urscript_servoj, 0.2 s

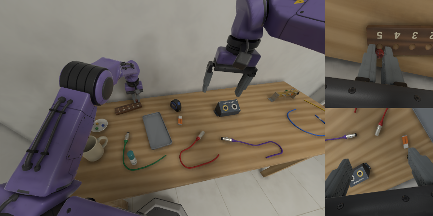R joints 144 24 62 82 97 119 -172, 477 -107 314, 0 0 -100, 0 100 0, 94. L joints 123 -3 -12 62 32 -71 36, 640 294 48, 3 2 -100, -45 89 0, 14. Torso joints 635. Base. Camera 129 17 552, 68 15 -72, 21 -98 0
servoj([2.5116, 0.4212, 1.0808, 1.4395, 1.6936, 2.0723, -2.9962]) # right
rq_move(0) # right
servoj([2.1554, -0.0454, -0.2109, 1.0879, 0.5578, -1.2417, 0.6266]) # left
rq_move(216) # left
set_torso([0.635])
set_base([0.000, 0.000, 0.0000])

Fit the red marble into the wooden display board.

servoj([2.1281, -0.0443, -0.2107, 1.0936, 0.5501, -1.2032, 0.6097]) # left
rq_move(229) # left
set_base([0.000, 0.000, 0.0002])
